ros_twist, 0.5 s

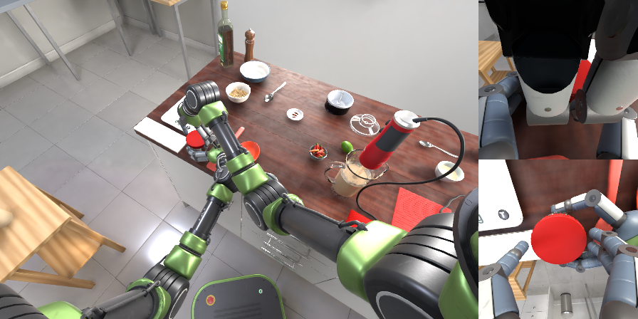R 646 69 64, 0 0 -100, -67 -74 0, 91, tips 0 -55 145, 12 53 147, -12 53 147. L 645 66 24, 70 65 -29, 68 -74 -1, 68, tips 0 42 145, 12 -43 147, -12 -43 147. Base. Head -9 56. Camera 105 -10 696, 55 -8 -83, -15 -99 0

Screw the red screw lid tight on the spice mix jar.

right_twist: {linear: {x: 0.000, y: 0.001, z: 0.007}, angular: {x: 0.00, y: 0.00, z: 0.41}}
right_gripper: {position: 0.090}
right_thumb: {thumb_x: 0.000, thumb_y: 0.000, thumb_z: 0.000}
right_index: {index_x: 0.000, index_y: 0.000, index_z: 0.000}
right_middle: {middle_x: 0.000, middle_y: 0.000, middle_z: 0.000}
left_twist: {linear: {x: 0.000, y: 0.000, z: 0.000}, angular: {x: 0.00, y: 0.00, z: -0.20}}
left_gripper: {position: 0.053}
left_thumb: {thumb_x: 0.000, thumb_y: 0.000, thumb_z: 0.000}
left_index: {index_x: 0.000, index_y: 0.000, index_z: 0.000}
left_middle: {middle_x: 0.000, middle_y: 0.000, middle_z: 0.000}
cmd_vel: {linear: {x: 0.000, y: 0.000}, angular: {z: 0.000}}
head: {pan: 0.00, tilt: 0.00}
